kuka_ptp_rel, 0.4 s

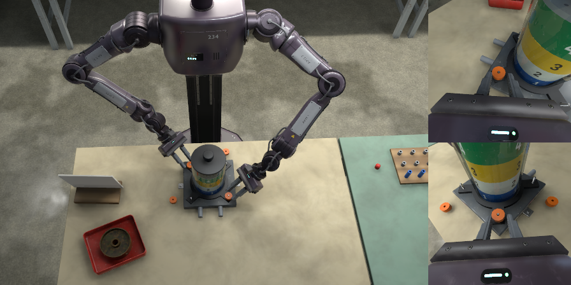R joints 5 60 -76 115 15 -16 -147, 318 -86 51, 53 56 -64, 72 -69 0, 32. L joints 58 50 -109 90 -4 9 -127, 468 93 52, 30 -71 -64, -92 -38 -1, 32. Torso joints 810. Base. Camera 1251 -10 1643, -54 2 -84, 4 100 0

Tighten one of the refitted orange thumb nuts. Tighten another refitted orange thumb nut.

R: PTP_REL {A1 2.50, A2 -6.09, A3 0.37, A4 -1.77, A5 -2.59, A6 -4.37, A7 -0.95}
L: PTP_REL {A1 0.46, A2 -5.11, A3 1.61, A4 -4.11, A5 -1.65, A6 -0.49, A7 1.91}
L: GRIP(31.8)
SET_base({forward -0.1, left 0.5, turn_left 0.00})
